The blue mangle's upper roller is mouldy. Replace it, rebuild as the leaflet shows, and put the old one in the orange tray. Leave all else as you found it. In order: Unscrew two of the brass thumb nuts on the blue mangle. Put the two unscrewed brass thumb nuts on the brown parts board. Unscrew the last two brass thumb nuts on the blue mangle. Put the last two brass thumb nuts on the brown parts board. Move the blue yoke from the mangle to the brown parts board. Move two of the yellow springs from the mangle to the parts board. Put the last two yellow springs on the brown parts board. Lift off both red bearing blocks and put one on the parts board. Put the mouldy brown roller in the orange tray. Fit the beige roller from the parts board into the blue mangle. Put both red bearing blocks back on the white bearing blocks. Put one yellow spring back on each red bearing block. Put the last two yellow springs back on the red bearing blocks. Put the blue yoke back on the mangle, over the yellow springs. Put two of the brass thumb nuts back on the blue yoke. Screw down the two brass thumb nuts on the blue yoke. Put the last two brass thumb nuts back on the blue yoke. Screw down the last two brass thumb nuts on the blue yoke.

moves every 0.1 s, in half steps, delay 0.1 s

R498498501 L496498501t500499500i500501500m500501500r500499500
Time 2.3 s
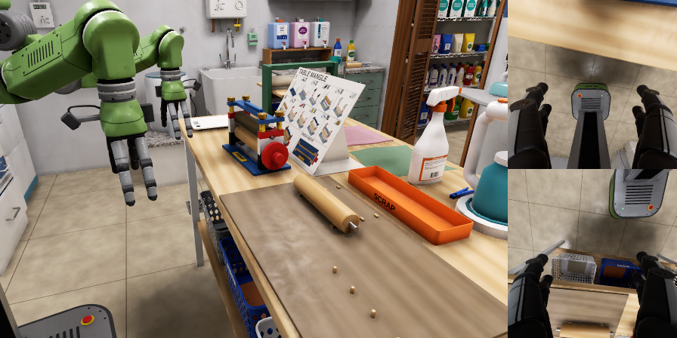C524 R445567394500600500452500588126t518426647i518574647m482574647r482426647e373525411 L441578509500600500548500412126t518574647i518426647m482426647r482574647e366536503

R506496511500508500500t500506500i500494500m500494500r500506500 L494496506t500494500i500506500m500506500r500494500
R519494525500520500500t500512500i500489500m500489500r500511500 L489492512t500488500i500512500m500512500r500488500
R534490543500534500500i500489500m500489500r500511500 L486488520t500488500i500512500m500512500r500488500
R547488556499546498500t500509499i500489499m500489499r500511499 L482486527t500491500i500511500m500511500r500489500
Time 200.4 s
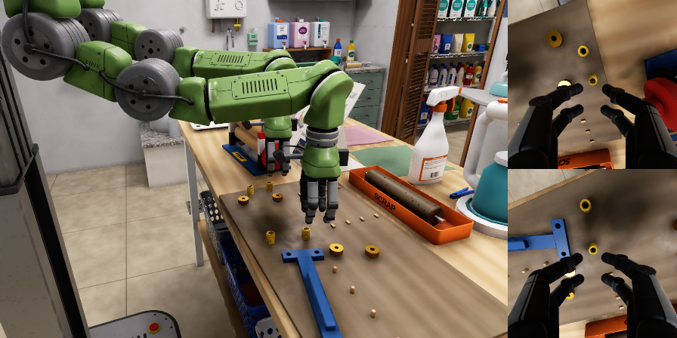C524 R533592403499600500496500600027t518479647i518521646m482522646r482479646e456528402 L516591459499600500497500600027t518521647i518478647m482479646r482521647e442517478

hold
hold
R499498504 L497500503
hold
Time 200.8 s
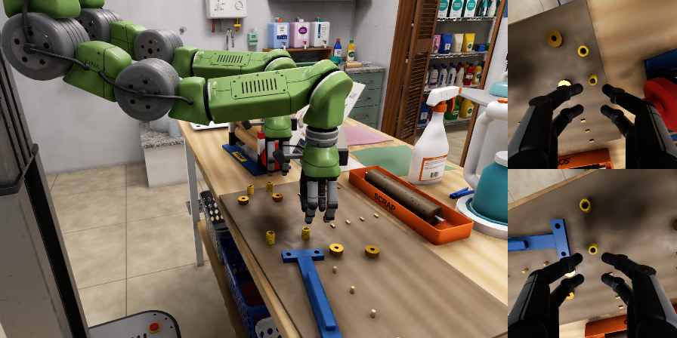C524 R533591403500600500496500600027t518479647i518521646m482522646r482479646e456528402 L516591459500600500497500600027t518521647i518478647m482479646r482521647e442517478

L497498503
hold
hold
R494524500 L498524501497500499500
R491550499 L497550499
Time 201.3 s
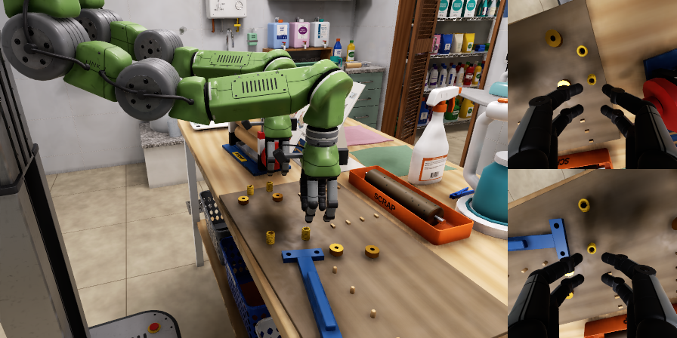C524 R533591403500600500496500600027t518479647i518521646m482522646r482479646e456528402 L516591460500600500496500600027t518521647i518478647m482479646r482521647e442517478

R492556501499500498500 L497558499
R496546501 L498548501
R498526501 L496526501
L496508501
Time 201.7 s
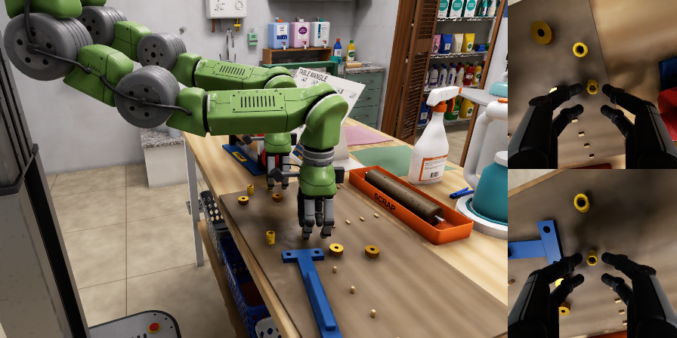C524 R532602403500600500496500600027t518479647i518521646m482522646r482479646e455531402 L516602459500600499497501600027t518521647i518478647m482479646r482521647e444520478

hold
Rt500503500i500498500m500497500r500502500 Lt500497500i500503500m500502500r500497500
R496498501t500505500i500496500m500495500r500504500 Lt500494500i500505500m500504500r500495500
Rt500505500 L496498501
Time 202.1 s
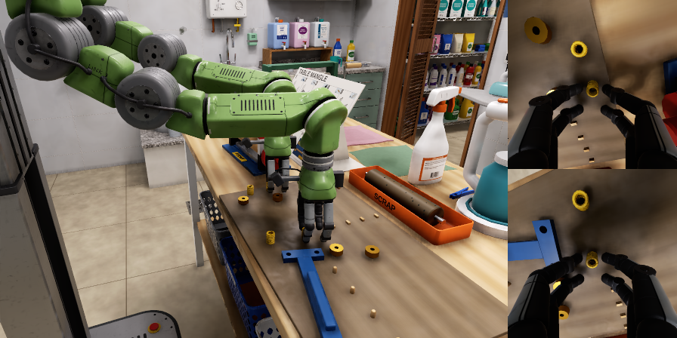C524 R532603403500600500496500600026t518479647i518521646m482521647r482479646e455531402 L516604459500600499497501600026t518521647i518478647m482479646r482521647e444520478

Rt500505500i500496500m500495500r500504500 Lt500494500i500505500m500504500r500495500
Rt500505500i500496500m500495500r500504500 Lt500494500i500505500m500504500r500495500
Rt500505500i500496500m500495500r500504500 Lt500494500i500505500m500504500r500495500
Rt500505500i500496500m500495500r500504500 Lt500500499i500501500m500504500r500495500
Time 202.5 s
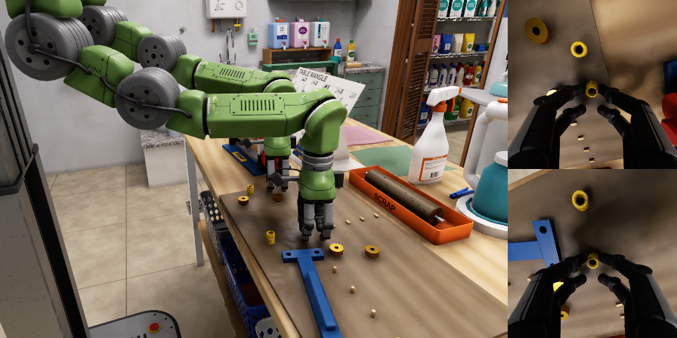C524 R532603403500600500496500600015t518485647i518517646m482516647r482483646e455531402 L516604459500600499497501600014t518514647i518484647m482483646r482515647e444520478

Rt500500499i500501500m500495500r500504500 Li500500499m500505500r500495500
Rt500499499m500495500r500504500 Lr500495500
Rm500495500r500504500 Lm500505500r500495500
Rm500495500r500504500 Lm500505500r500495500
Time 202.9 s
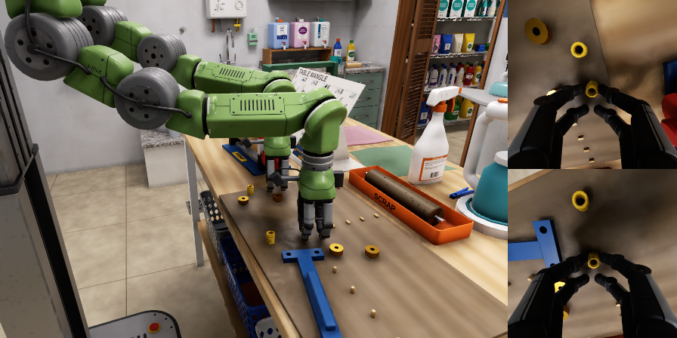C524 R532603403500600500496500600015t518486647i518518647m482510647r482488646e455531402 L516604459500600499497501600015t518515646i518483647m482488646r482510647e444520478

Rm500495500r500504500 Lm500505500r500496500
Rr500504500 Lm500505500
Rr500504500 Lt500497499i500504499m500504498r500495498
Rt500502499i500497499m500496498r500503499 Lt500492497i500512496m500511494r500488494
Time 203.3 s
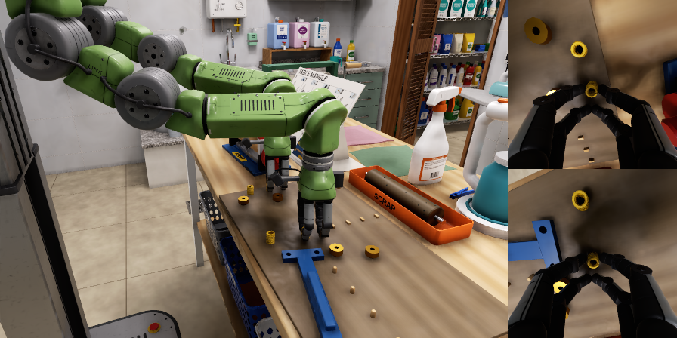C524 R532603403500600500496500600016t518486646i518518647m482505647r482491647e455531402 L516604459500600499497501600015t518515646i518483646m482493647r482506647e444520478

Rt500507497i500489496m500488494r500510495 Lt500487495i500519492m500517490r500481489
Rt500512495i500482493m500481490r500517491 Lt500487495i500519492m500518490r500481489
Rt500513495i500480492m500479489r500519490 Lm500518491r500481490
R498496501i500482492m500480489 L496496501
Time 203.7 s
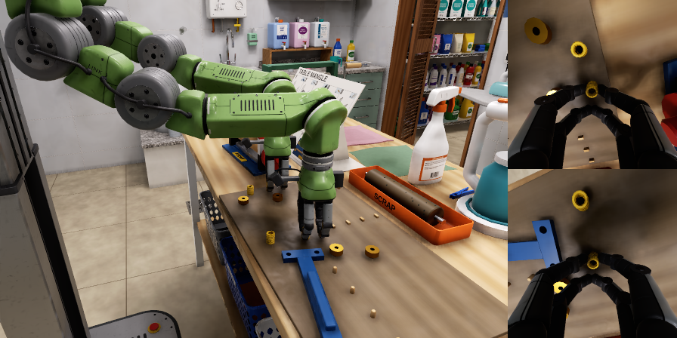C524 R532603403500600500496500600011t518487646i518515646m482504646r482493646e455531402 L516604459500600499497501600011t518513646i518485646m482494646r482504646e444520478

R498488501 L496488501
R496474501t500510496i500485494m500484491r500516492 L497474503
R494458508t500506498i500491497m500489495r500510496 L495456510
R494440519t500505498i500493498m500491496r500508496 L491440518
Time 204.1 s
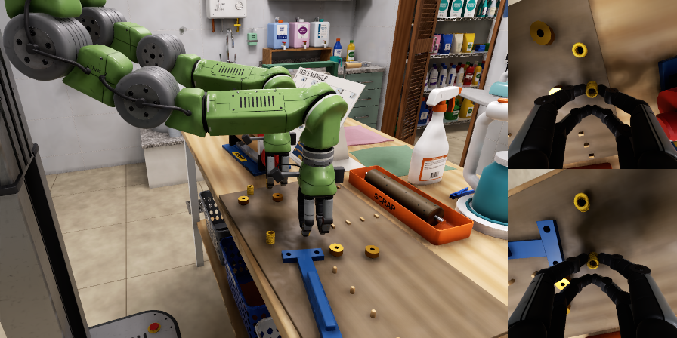C524 R532600403500600500496500600011t518488646i518515646m482504646r482493646e455531402 L516600460500600499497501600011t518512646i518485646m482494646r482504646e443520478

R490426531t500506498r500509496 L486426532
R487416543t500508497i500490496m500488494r500511495 L484414544
R488412549t500509496i500487495m500486493r500514494 L481410549
R488410551t500510496i500485494m500484492r500515493 L482410551
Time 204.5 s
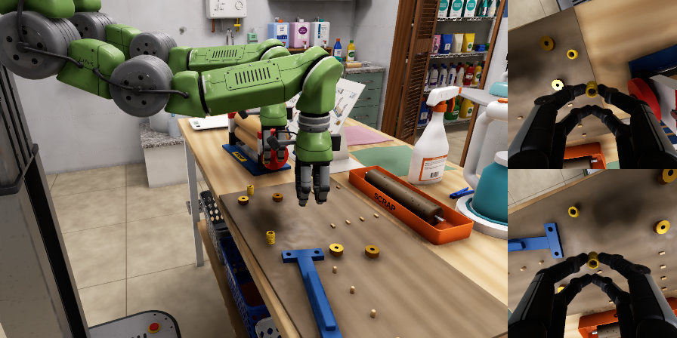C524 R530584410501600500496500600012t518488646i518515646m482504646r482492646e453526404 L514583467501600499496501600011t518512646i518485646m482494646r482504646e438519482

R488410549t500511495i500483493m500482490r500517491 L482410551e490462520
R488410549t500512494i500482492m500481489r500519490 L482410551e490456520
R485414554 L479414556
R483422561t500513494i500481492m500480489 L476424564
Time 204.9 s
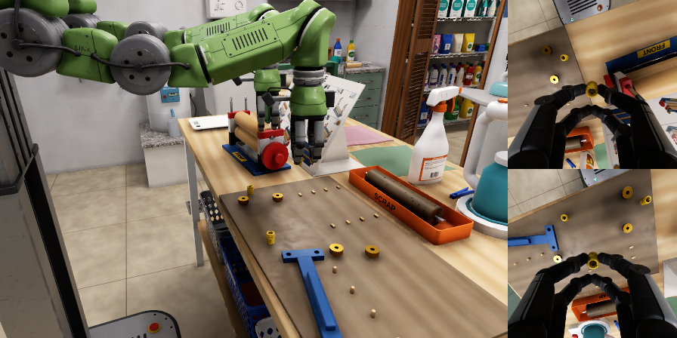C524 R528565421501600499496501600007t519490645i518513645m482503646r482493646e453518407 L510564478501600499496501600011t518512646i518485646m482494646r482504646e433513487

R480444577t500506498i500490496m500481489r500519490e511478526 L470448578
R477468591 L467474592
R480486581t500497504i500503504m500501501r500503501 L472492582
R487496543t500498504 L486498543
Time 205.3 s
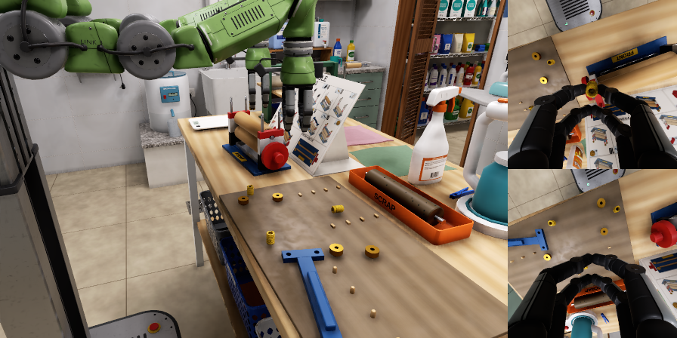C524 R524555437501600499496501600000t519494643i518506643m482503646r482493646e453512412 L504555495501600499496501600011t518512646i518485646m482494646r482504646e429508493

Rt500500502i500501503
Rt500504500i500497501
Ri500496500m500498499
Rt500503498i500495497m500492496r500508496
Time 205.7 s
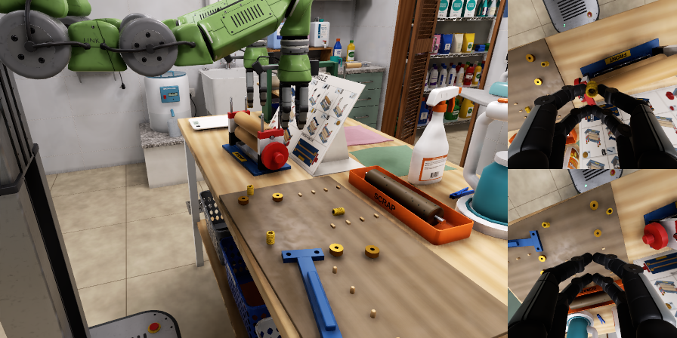C524 R524555440500600499496501600000t519494647i518508647m482506648r482493648e453511413 L503555498500600499496501600011t518512646i518485646m482494646r482504646e427508495

R498498501t500507496i500489494m500486493r500514493 L496498501
Rt500504498i500495497m500492496r500508496
Rm500493497r500507497
R504504499500516500500t500500499i500499499m500497498r500503498 L491498518
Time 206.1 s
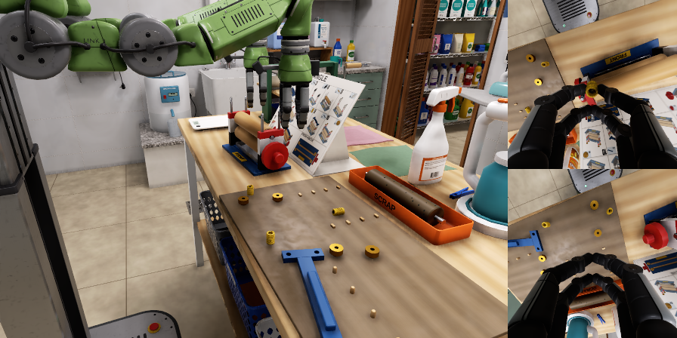C524 R524555440500600500496500600000t519495646i518507646m482506647r482494647e454511413 L503555498500600499496501600011t518512646i518485646m482494646r482504646e428508495

R513514493500536500500t500491500i500507500m500507499r500493499 L485496541
R522528490500560500500t500483501i500515501m500517500r500484500 L477498567
R530538489499578498500t500483501i500516501m500518500r500482500 L469498587
R535542490499588498500 L465498599
